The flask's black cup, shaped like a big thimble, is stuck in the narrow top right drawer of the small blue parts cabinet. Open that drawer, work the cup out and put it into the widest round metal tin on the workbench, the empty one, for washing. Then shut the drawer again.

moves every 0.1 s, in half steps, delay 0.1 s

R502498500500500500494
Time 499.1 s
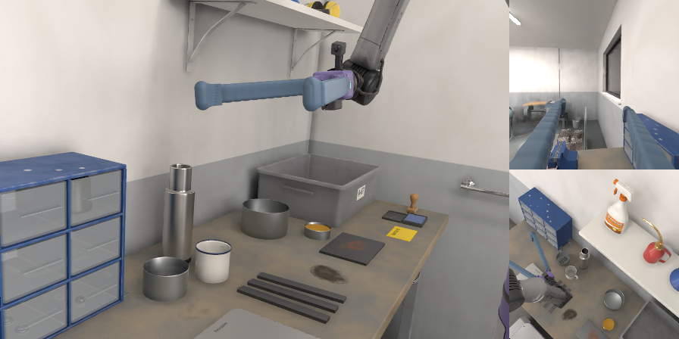C511 R499507437442507419420512558190e590401487

R494504502504506494500
R482516505509516481491
R474524506512524473500
R468530506514526471492
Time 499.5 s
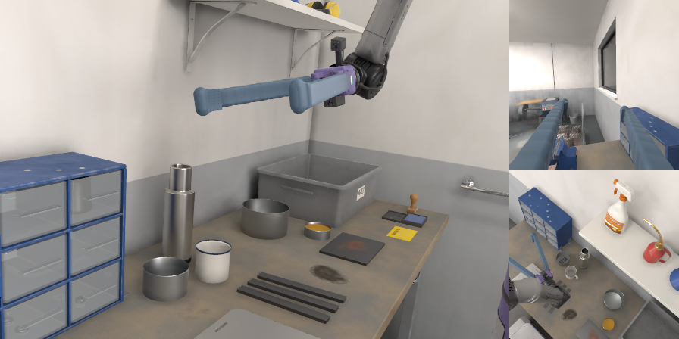C511 R496509438437515424425517564177e593398483

R463534513514526471500
R461534513514526471492
R463532513514526473500
R465532511514526473492
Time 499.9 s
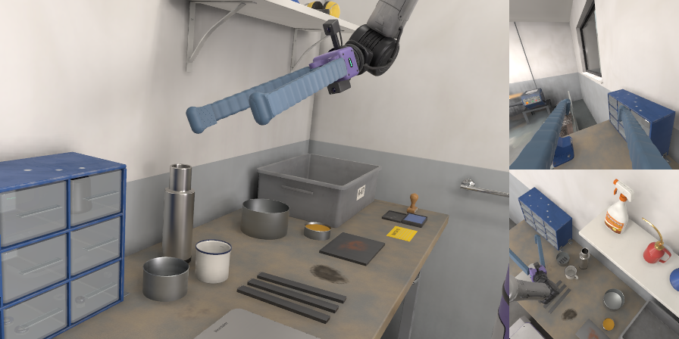C511 R487517441430535438443524579161e601388467

R463534513514528473500
R463534513514528473493
R465534513514528475500
R465532515514528475492
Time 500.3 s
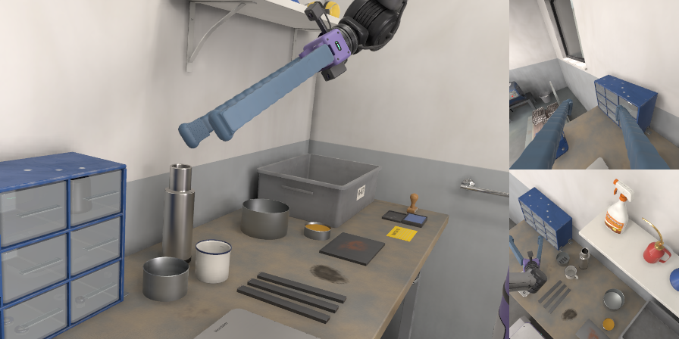C511 R479525443428554456464526590146e608382452

R465532513514528475500
R465532513514528477492
R465532513515528481500
R463534513515530483492
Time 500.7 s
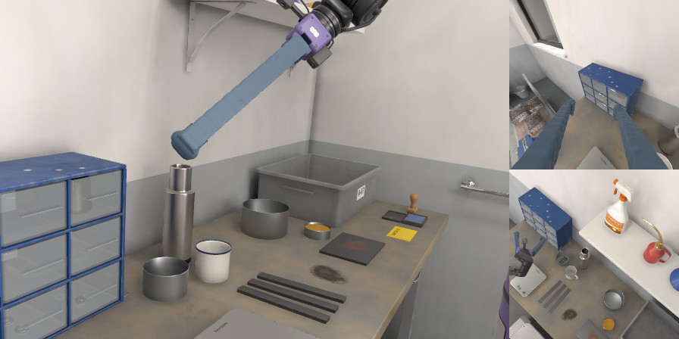C511 R471533446433570476487521597131e610380441

R465532513513530485500
R469528512513528487500
R467526512511528491492
R461526513512528497500
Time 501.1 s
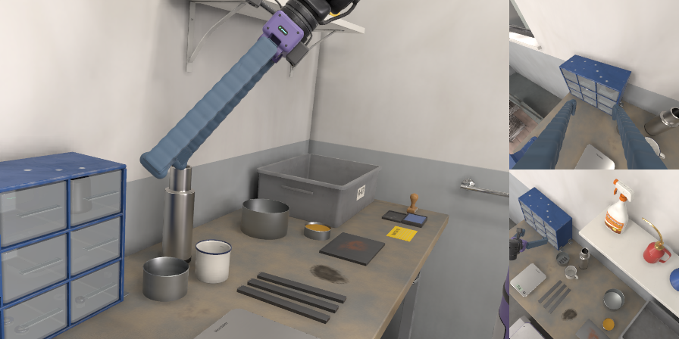C511 R464540449438578497510512599118e605381435

R467526512512526499492
R477520510510522501500
R480510505508516505500
R478506504509514507500
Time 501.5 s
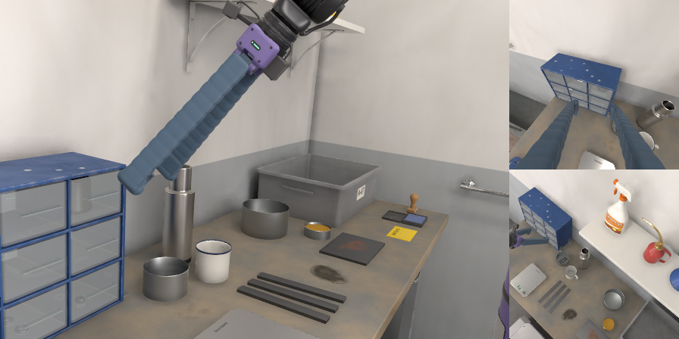C511 R457547451440579514527504596107e595384430

R474512506509516507493
R469522510509520511500
R467526510511522515495
R469522508511522519500
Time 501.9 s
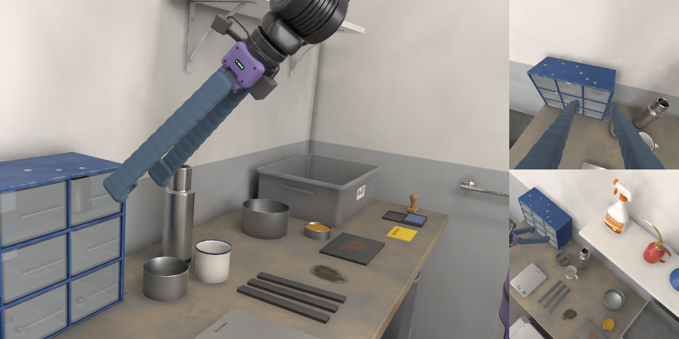C511 R452550453438574525538500593100e586387426

R478514506509518519500
R490506503505510514500
R498500502502504506500
hold
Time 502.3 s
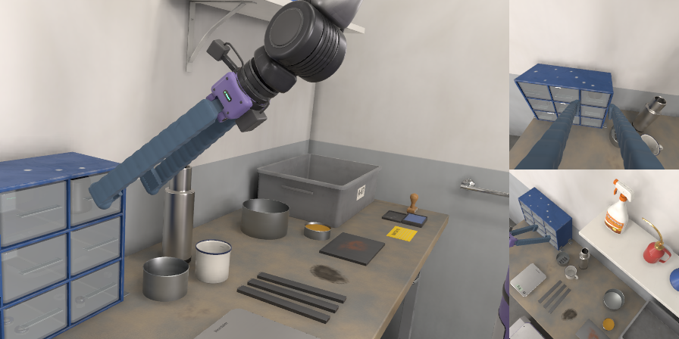C511 R447554454433564538549500587096e574393419

hold
R502498500
hold
hold
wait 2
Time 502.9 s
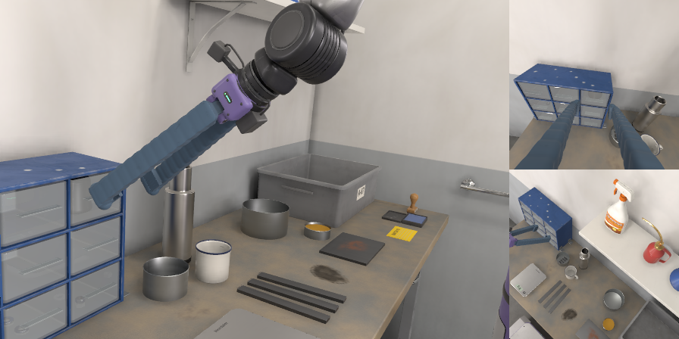C511 R447554454433564538549500587096e574393419

R502494500
hold
hold
hold
R490506505
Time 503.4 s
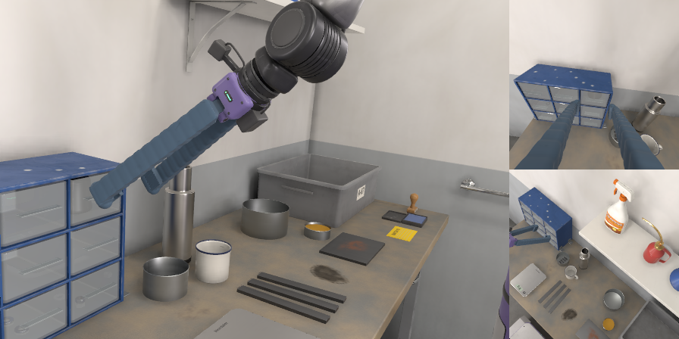C511 R447554454433564538549500587096e574393419

R481516509500502500497
R471524514
R467524514
R471520514
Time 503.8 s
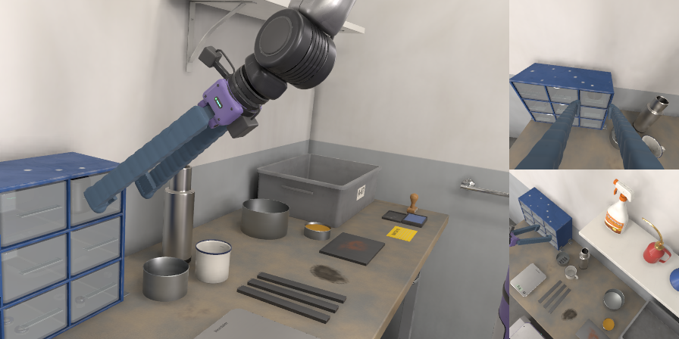C511 R443557456434565539550500586093e569396420

R475514512
R481508509
R487504509
R492500505
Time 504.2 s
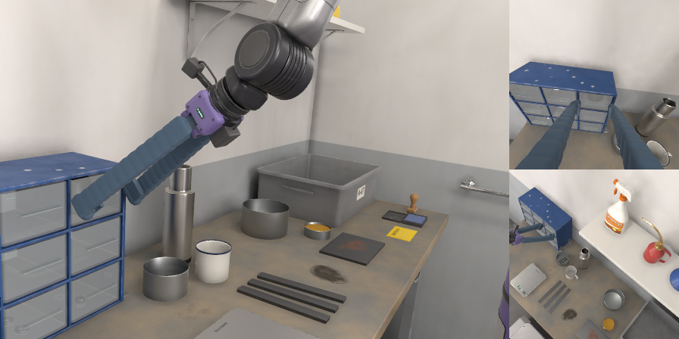C511 R437562459434565539550500586093e563400421

hold
hold
R502498498500500500467
hold
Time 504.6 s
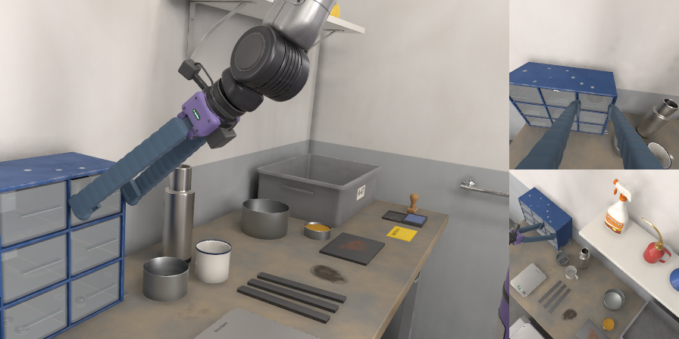C511 R436562460434564538550500587093e562401421

hold
R502496498
hold
hold
R517496489
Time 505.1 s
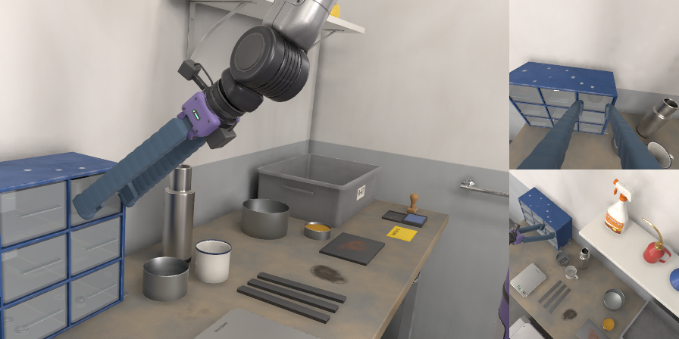C511 R436562460434564539550500586074e562401421

R535496479
R552496470
R560496466
R562496464
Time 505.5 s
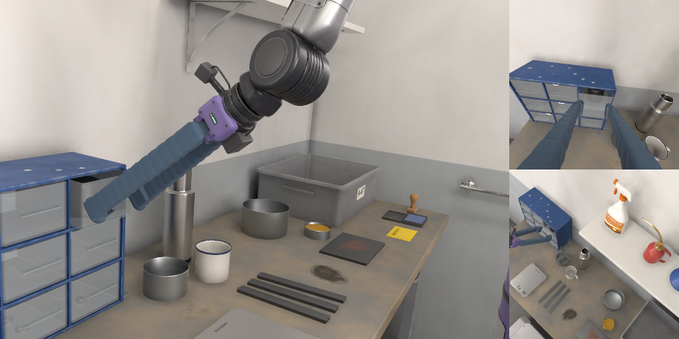C511 R444562456433564539550500586074e564399419

R564496463
R564496463
R560496466
R550498470
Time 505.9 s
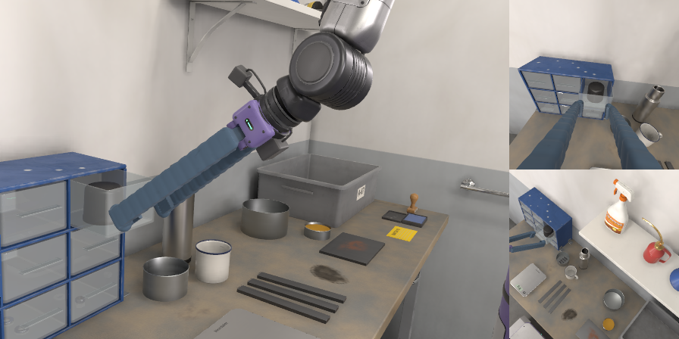C511 R457562448433564539550500586074e570396414

R538498477
R523498488
hold
hold
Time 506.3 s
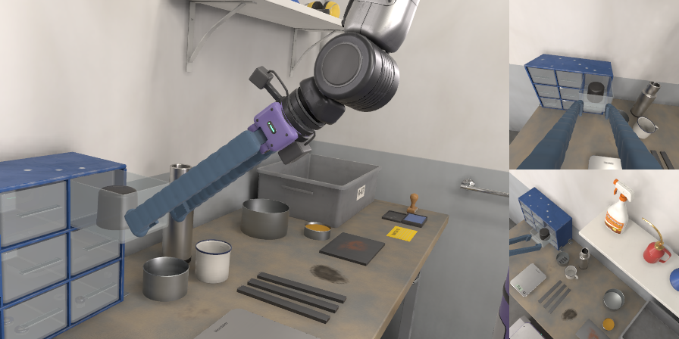C511 R463562444434564539550500586074e574394411

R504498498500500500513
hold
hold
hold
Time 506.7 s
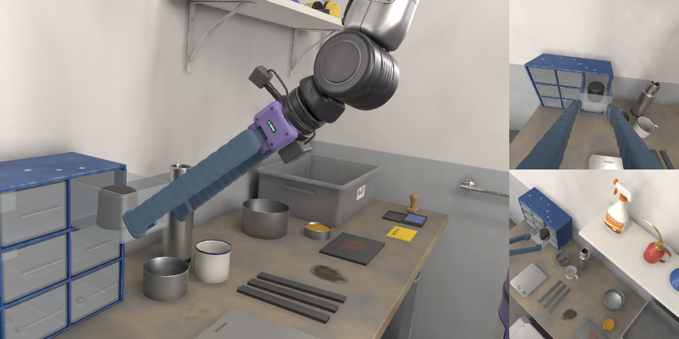C511 R463562444434564539550500586087e574394411

R506490498498494498500
R513476491491482493500
R521460488485474487495
R523446488485472485500
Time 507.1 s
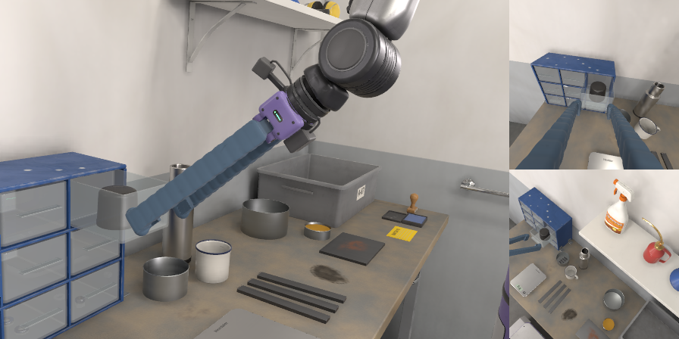C511 R465559443433568531543502590087e579391415

R513448489487472485494
R502454494489476487500
R494460500489478487496
R490460505493478484500
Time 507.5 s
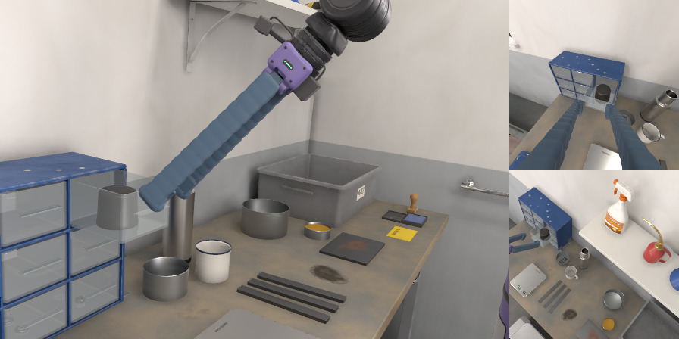C511 R467550441436576514527506596078e599382426

R491456509497478480496
R484458507500478476500
R481468509504480472496
R475482514506482471500
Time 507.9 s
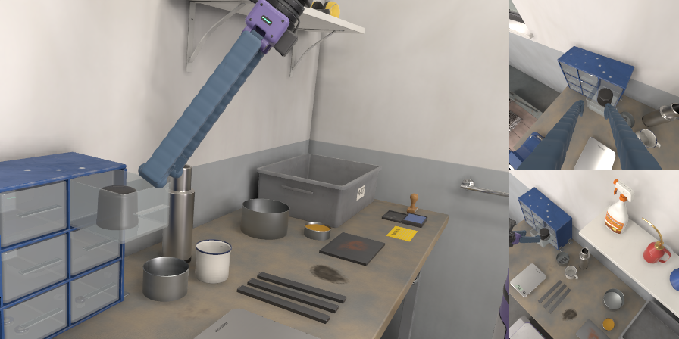C511 R464541443449586501510505599067e602381430

R469492518506482471497
R467500518506482473500
R463506519506482475497
R461508519506480475500
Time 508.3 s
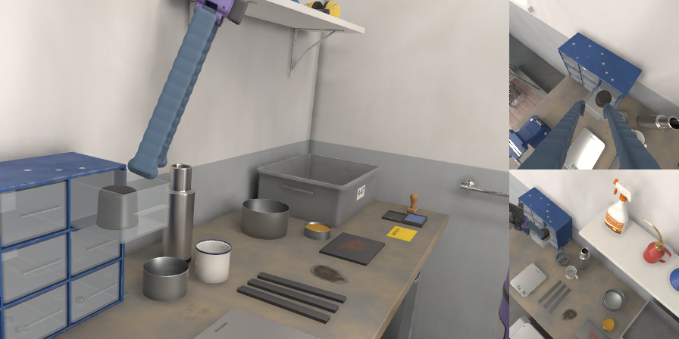C511 R457540447469595499497500600060e587387433

R461508521506480477497
R461510519504480478500
R463508519505480480500
R471506516503482482500
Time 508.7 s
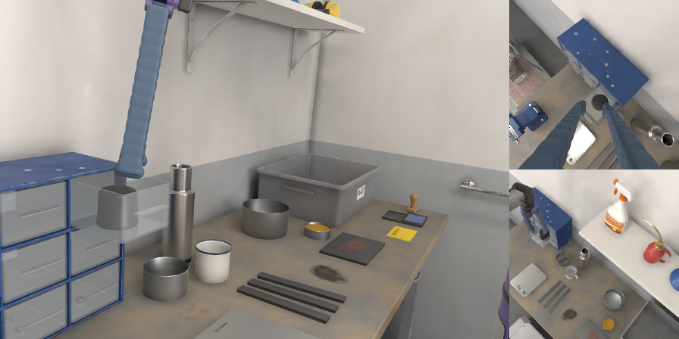C511 R449542452488599499482498598057e566399436

R481504509503484482500
R490500505501488488500
R496500500502494494500
hold
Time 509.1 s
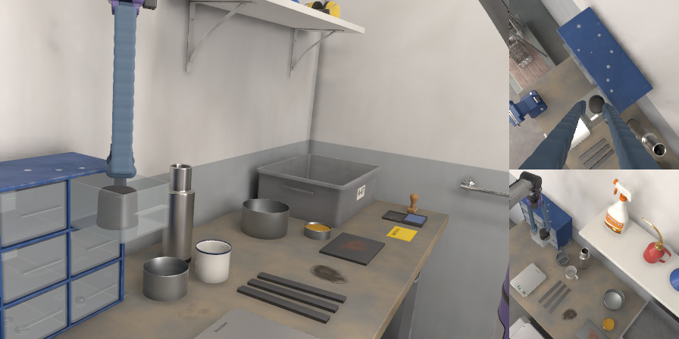C511 R444543454499600500472500596057e550411438

hold
hold
hold
hold
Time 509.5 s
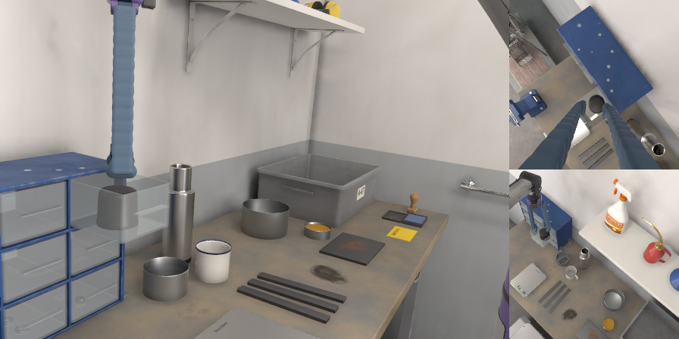C511 R444543454500600500471500596057e549411438

hold
hold
R504506502
R506518504
R506524504
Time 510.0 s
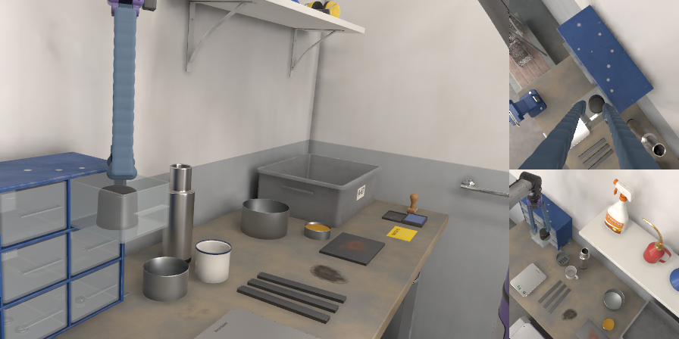C511 R445545454500600500471500596057e549411438

R504522502
R504520500
R504516500500500500512
R502508500
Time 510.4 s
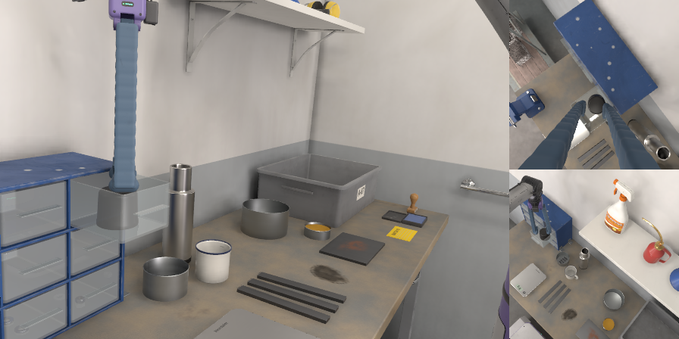C511 R445550455500600500471500596057e548412439

hold
hold
R502498498
R502504498
R502510500500500500503
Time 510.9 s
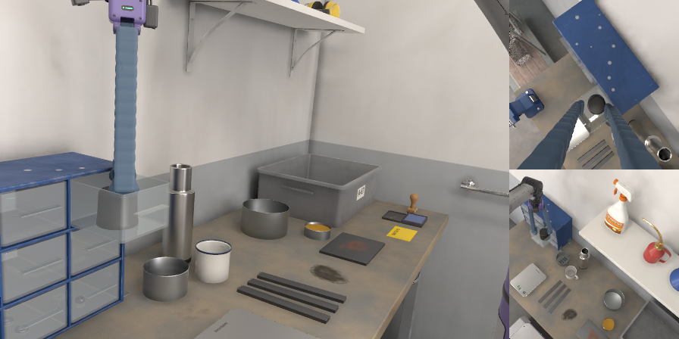C511 R445551455500600500471500596069e548413439

R502514500
R504514500
R504516500
R504516500
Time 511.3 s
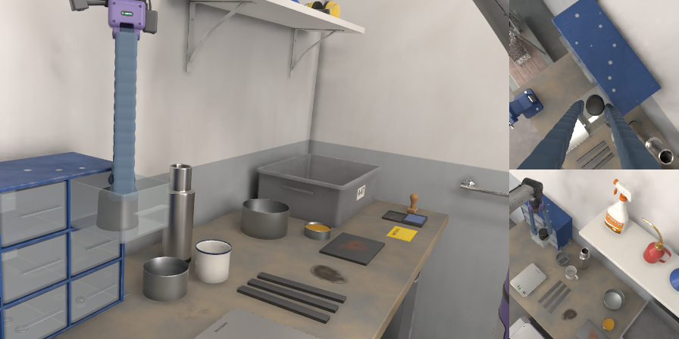C511 R445554455500600500471500596070e547413439

R504512500
hold
R504504500500502500500
hold
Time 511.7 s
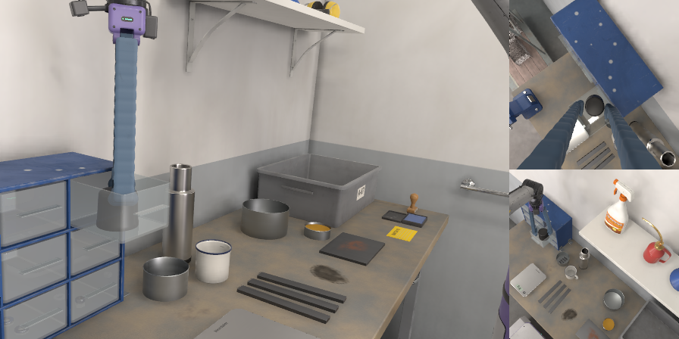C511 R445555455500600500471500596071e547414439

hold
R504502500500502500490
R504502500498502500490
R504502498498500498482
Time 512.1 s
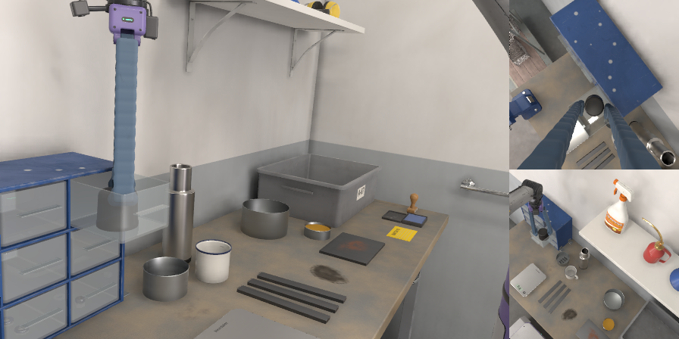C511 R445555455499600501471499596068e547413439

hold
hold
hold
R504484500
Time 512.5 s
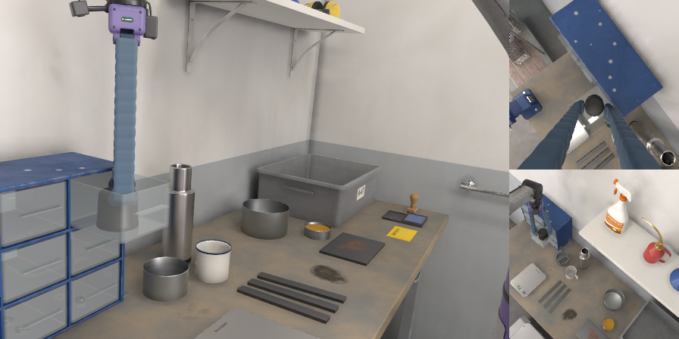C511 R445555455500600501471499596067e547413439

R504464500
R502444500500500502500
R504432498500500504500
R506414496503502508500
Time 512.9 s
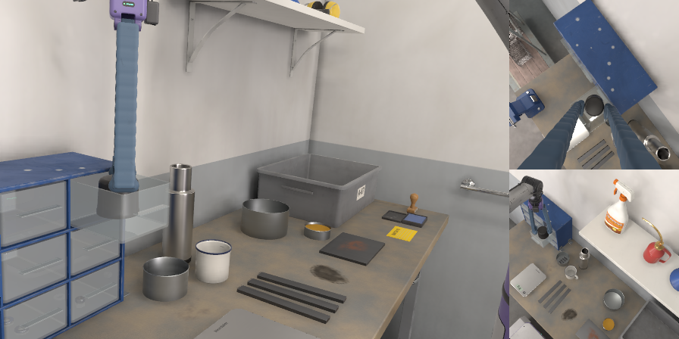C511 R445548455499600500471500596067e549412439

R508402499503502512500
R523410514503502518500
R536430531504504522500
R552460548504508526500
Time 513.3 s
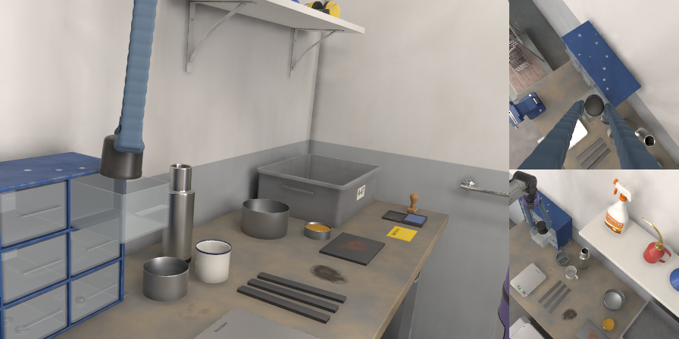C511 R448530457488599502473494596067e562401437

R560490560504510526500
R567510567506512526500
R572514575510514525500
R576516575512514525500
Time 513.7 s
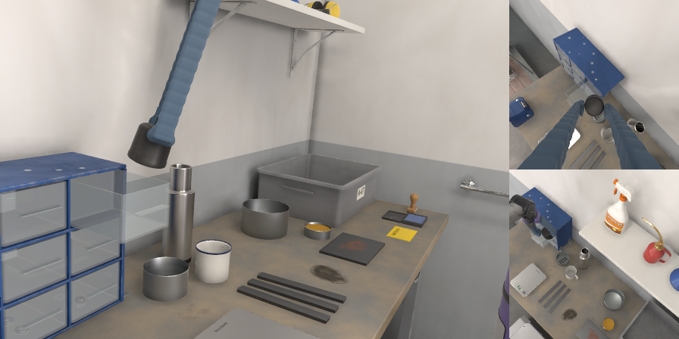C511 R461529471468594507483487598067e588387438

R578516575512514525500
R576516577512516525500
R574516579512516525500
R572518577514518525500
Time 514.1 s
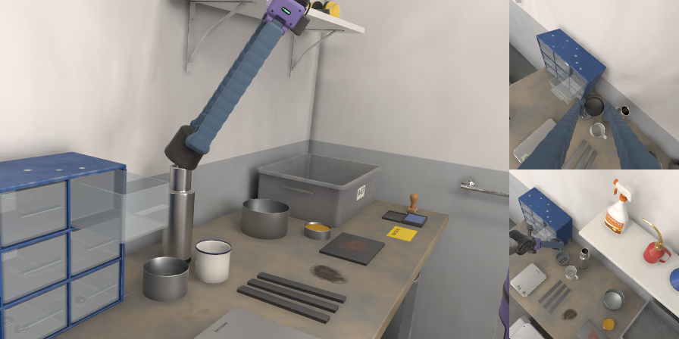C511 R477533488449584518497478597067e610380437

R572520577514518523500
R566524581511518519500
R563530598509518513500
R558538606509518507500
